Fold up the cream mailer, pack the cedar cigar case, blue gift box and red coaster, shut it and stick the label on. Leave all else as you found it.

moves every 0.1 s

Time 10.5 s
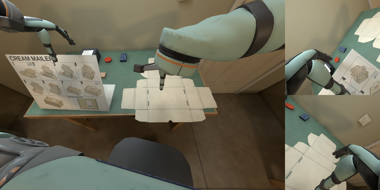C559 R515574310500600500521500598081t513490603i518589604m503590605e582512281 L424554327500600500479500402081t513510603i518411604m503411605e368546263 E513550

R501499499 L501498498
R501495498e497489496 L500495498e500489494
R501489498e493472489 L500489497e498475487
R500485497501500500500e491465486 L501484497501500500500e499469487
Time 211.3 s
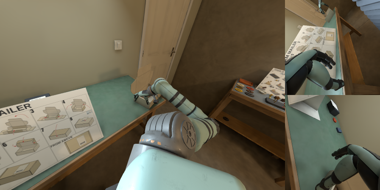C538 R511614372505598519405499530079t513493604i518585606m503585605e585590314 L399618226482597515469509405042t512488604i518433605m503434605e426598135 E428536

hold
hold
hold
hold
hold
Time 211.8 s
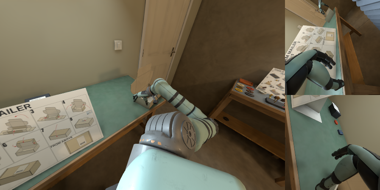C538 R510614371504598519404499528079t513493604i518585606m503585605e584591314 L399618226481597515469509405042t512488605i518433605m503434605e426598135 E428536

B505498509
B515494524
R498500501 B525491540
B532489552
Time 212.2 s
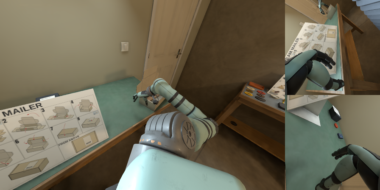C538 R509614372504598519404498528079t513493604i518585606m503585605e582591315 L399617226481597515469509405042t512488605i518433605m503434605e424598136 E428536

B537487561
B540486565
B539486563
B535487556
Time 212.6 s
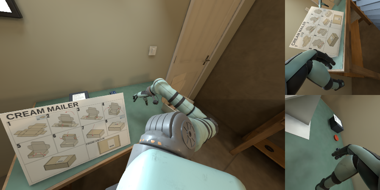C538 R510615371504598518404499528079t513493604i518585606m503585605e585591313 L399618225482597515469508405042t512488605i518433605m503434605e426598134 E428536

R502497497500500500500 B528490546
B519493532
B509497515
hold
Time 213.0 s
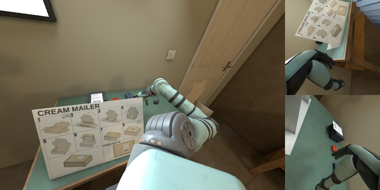C538 R511614370505598518404500528079t513493604i518585606m503585605e586590312 L400618225482597515469509405042t512488605i518433605m503434605e428597133 E428536

hold
hold
hold
hold
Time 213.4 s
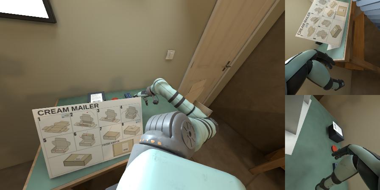C538 R510614371504598518404499528079t513493604i518585606m503585605e584590314 L399618226481597515469509405042t512488605i518433605m503434605e425598135 E428536

hold
hold
hold
hold
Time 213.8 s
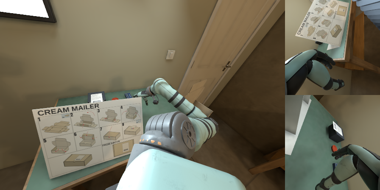C538 R510614371504598518404499528079t513493604i518585606m503585605e585590314 L399618226481597515469509405042t512488605i518433605m503434605e426598134 E428536

R496501506500496500500
R491505515500492500500
R485509525500487500500
R481511533501483500500
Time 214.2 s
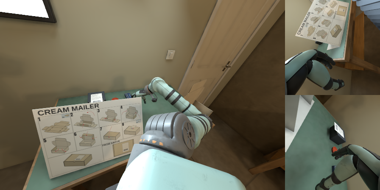C538 R506617378502598518401499516079t513493604i518585606m503585605e580591321 L399618226481597515469509405042t512488605i518433605m503434605e426598135 E428536

R479513536501481500500
R478513537501480500500e463506535
R477512538502480500500e459505534
R477513537502480500500e456501534
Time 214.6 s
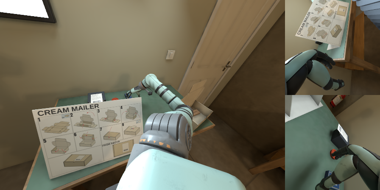C538 R495624394496598519401499485079t513493604i518585606m503585605e564593337 L399618226481597515469509405042t512488604i518433605m503434605e426598134 E428536

R478513537502481500500e451499532
R479512535502482500500
R484508527502486500500
R489504517501491500500
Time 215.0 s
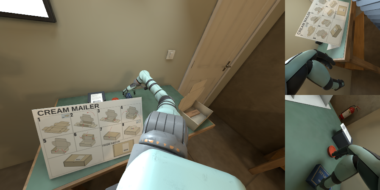C538 R487630409491598518408499460079t513493604i518585606m503585605e543591349 L400618225481597515469508405042t512488604i518433605m503434605e426598134 E428536

R495501508501495499500
hold
hold
hold
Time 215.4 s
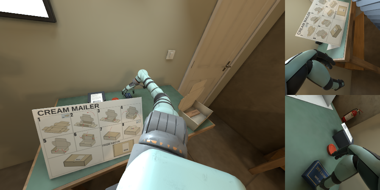C538 R485631412491598518410500456079t513493604i518585606m503585605e538590351 L400618225481597515469509405042t512488605i518433605m503434605e426597134 E428536

R503505501t500503500m500497500
R506512502501500501500t500505500i500498500m500495500
R506515502t500505500m500495500
R504517501t500505500i500498499m500495500
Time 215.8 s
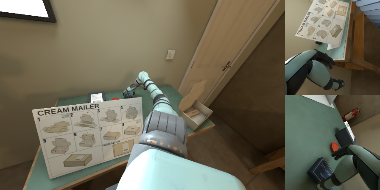C538 R487636413490598519410500456071t513498605i518583606m503581605e537592351 L400618225482597515469509405042t512488605i518433605m503434605e426598134 E428536

R501516500t500505500i500497499m500495500
R500513499t500505500i500496500m500495500
R501507498t500505500i500495500m500495500
R501501499t500505500i500494500m500495500
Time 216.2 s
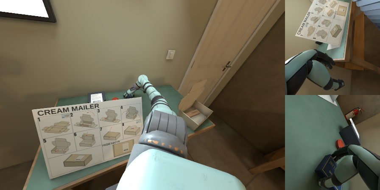C538 R487642413490598519410500456062t513503605i518579605m503575605e535594350 L400618225481597515469509405042t512488605i518433605m503434605e426598134 E428536

R501499499t500504500m500495500
Rt500504500i500495500m500495500
Rt500504500i500494500m500495500
Rt500504500m500499500
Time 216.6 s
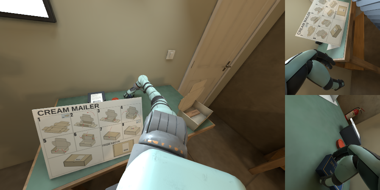C538 R487643413490598519410500456051t513508605i518572605m504570605e535594350 L400618225481597515469509405042t512488604i518433605m503434605e426597134 E428536

Rt500499500i500495500m500501500
Rt500504500i500497500m500498500
Rt500515498i500491499m500494499
Rt501526495i500485498m500491498
Rt502528494i499483497m500491498
Rt502529494i499481497m500489498
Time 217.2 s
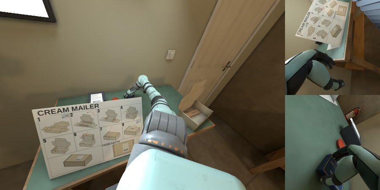C538 R487643413490598519410500456046t513510604i518569605m503569605e535594350 L400618225481597515469509405042t512488604i518433605m503434605e426598134 E428536

hold
hold
R500497499
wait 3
R500492498
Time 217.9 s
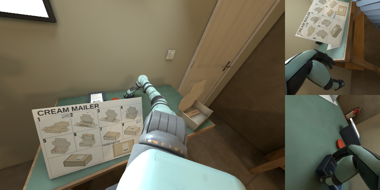C538 R487642413490598519410500456046t513510605i517568605m503568605e534594350 L400618225481597515469509405042t512488605i518433605m503434605e426598134 E428536

R500486498
R500479497
R500472495500501500500
R502470487500505499500
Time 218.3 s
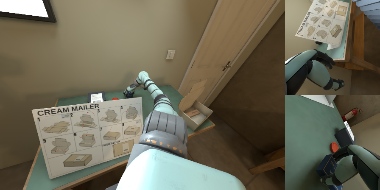C538 R487632412491598519409500457046t513510605i517568605m503568605e538591350 L400618225482597515469509405042t512488605i518433605m503434605e426598134 E428536

R506473476500509499500
R512477466499512499500
R517480459499514499500
R519481457498514499500
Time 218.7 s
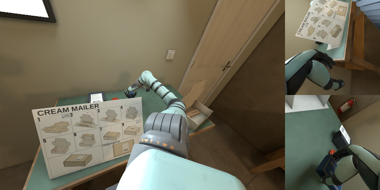C538 R492623397498598521403503476046t513510605i517568605m503568605e558591342 L400618225482597515469509405042t512488605i518433605m503434605e426598134 E428536

R519481458498515498500
R518481459498515498500
R517482461498514499500e529493476
R513486469498511499500
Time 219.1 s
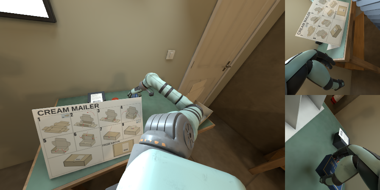C538 R500616380505598519400505497046t513510605i517568605m503568605e574587331 L399618226482597515469509405042t512488605i518433605m503434605e426598134 E428536

R509491479498507499500
R505495490
R502497497499501500500
hold
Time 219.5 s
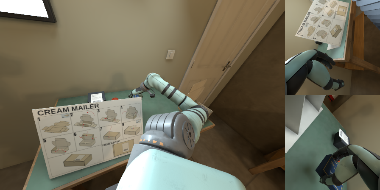C538 R501614376506598517400506502046t513510605i517568605m503568605e578585328 L399618226482597515469509405042t512488605i518433605m503434605e426597134 E428536

hold
hold
hold
B498502496
B492508483
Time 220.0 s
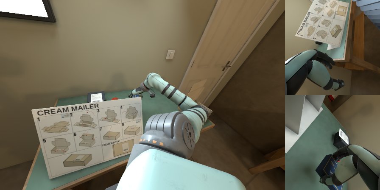C538 R502614376506598516400506502046t513510605i517568605m503568605e578585327 L400618225482597515469508405042t512488604i518433605m503434605e426597134 E428536

B484516467
B476523452
R504495494 B471528442
B470531437
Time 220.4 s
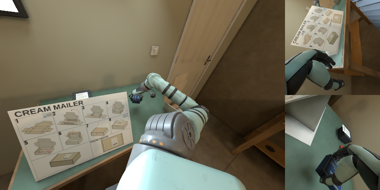C538 R502614375506598517400506502046t513510605i517568605m503568605e579585326 L400617225481597515469508405042t512488605i518433605m503434605e427597133 E428536

B471531438
B473527445
B479521456
B487513472
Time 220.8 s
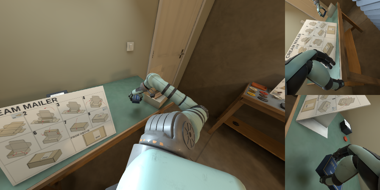C538 R501614376506598517400506502046t513510605i517568605m503568605e577585329 L399618226481597515469509405042t512488605i518433605m503434605e425598136 E428536

B494505489
hold
hold
hold
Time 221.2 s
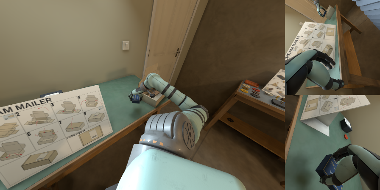C538 R502615376506598516400506502046t513510605i517568605m503568605e578585327 L399618225482597515469508405042t512488605i518433605m503434605e426598134 E428536

hold
hold
hold
hold
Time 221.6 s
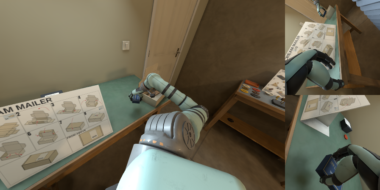C538 R502614376506598517400506502046t513510605i517568605m503568605e578585328 L399618226481597515469509405042t512488604i518433605m503434605e426598135 E428536

R502498500
R509496502500504500500
R519494504501508501500t501529494
R531492508502513501500
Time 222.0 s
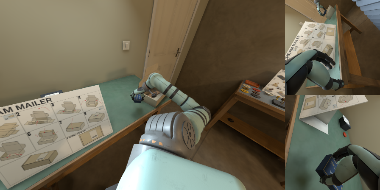C538 R506613377507598517400506508046t513509605i517568605m503568605e580585325 L400618225482597515469509405042t512488605i518433605m503434605e426597134 E428536

R540491513502518501500
R540494522502520501500
R536499530502520501500e502505493
R532503536502520501500e497507500
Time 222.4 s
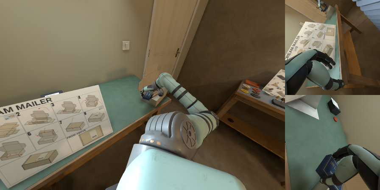C538 R522612387510598516407503536046t512510605i517568605m503568605e584585319 L399618226481597515469509405042t512488605i518433605m503434605e426598135 E428536

R530504540502520501500e494505506
R529504541502520500500e492505509
R528504538502519500500
R521502529502514500500
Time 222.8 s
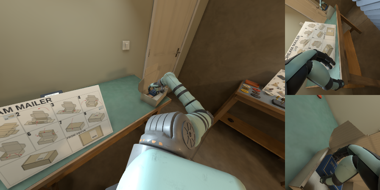C538 R535615405513598514422501562046t512510605i517568605m503568605e581587322 L399618226482597515469509405042t512488605i518433605m503434605e426598134 E428536

R514500519502509500500
R507499509502505500500
hold
hold
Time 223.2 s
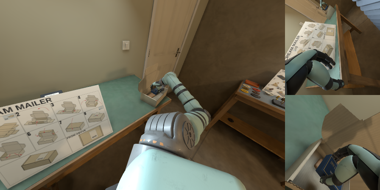C538 R539616410514598515427500569046t512510605i517568605m503568605e580587324 L399618225481597515469509405042t512488605i518433605m503434605e426597134 E428536

R499507499501500499500
R499517500
R499525500
R500530500
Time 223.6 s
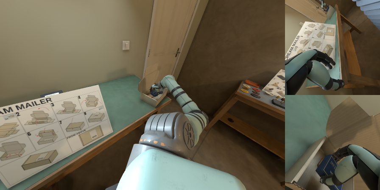C538 R539623411515598515427500569046t512510605i517568605m503568605e578591323 L399618226482597515469509405042t512488605i518433605m503434605e426598134 E428536

R500533499501500500500
R501532499e490521494
R501525499e491517496
R501517499e494510497
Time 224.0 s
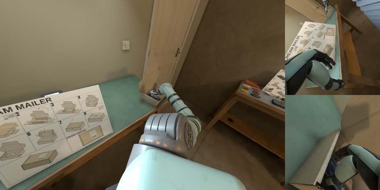C538 R539637411515598516427500569046t512510605i517568605m503568605e574599321 L399617225481597515469509405042t512488605i518433605m503434605e426597134 E428536

R500510499e496506498
R501508498
R501508499499500499500
R501506501
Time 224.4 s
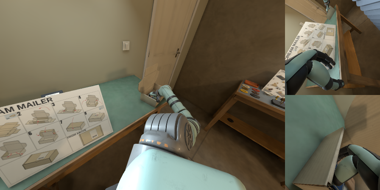C538 R538640411514597517427498569046t512509605i517567605m503567604e573602322 L399618226482597515469509405042t512488605i518433605m503434605e426598136 E428536

hold
hold
R502504501t501516498i500491499m501496500
R502503501497500499500t500501500i500501500m500500501
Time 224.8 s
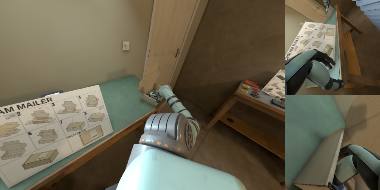C538 R539640411514597518427498569046t513508605i517567605m503567604e573602321 L399618226482597515469509405042t512488604i518433605m503434605e426598135 E428536

Rt500499500m500501500
R502505501497500500500t500499500i500502500m500502500
R502506501497500500500t500499500i500502500m500503500
R503505501497500499500i500503500m500505501
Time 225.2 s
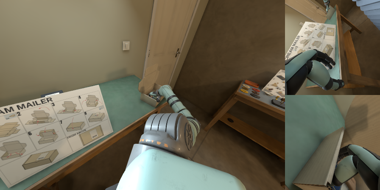C538 R539640411514598516427499568051t513504605i517569605m502567602e573601322 L399618226482597515469509405042t512488605i518433605m503434605e426598135 E428536

R503501501t499495499i500507500m500510502
R502496501t499496500m501511503
R501484502t500498500m501512503
R501471501t500501500m501509502
